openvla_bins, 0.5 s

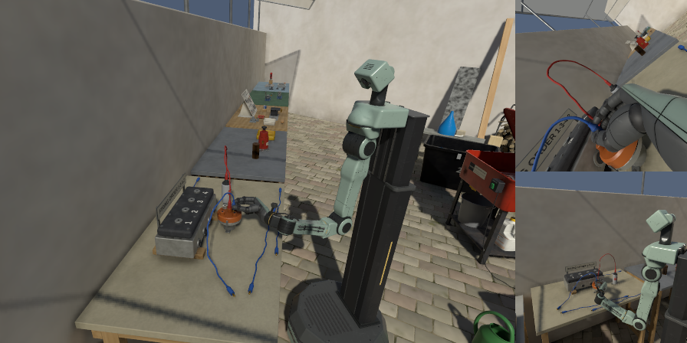R -101 158 1425, -100 -3 0, 1 -45 90, 10, tips 20 39 149, 31 68 150, 9 68 150, -14 52 67. Base. Camera 870, 4 -91 -40

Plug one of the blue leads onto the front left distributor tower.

135 131 128 128 128 128 0 128 128 128 128 128 128 128 128 128 128 128 128 128 128 128
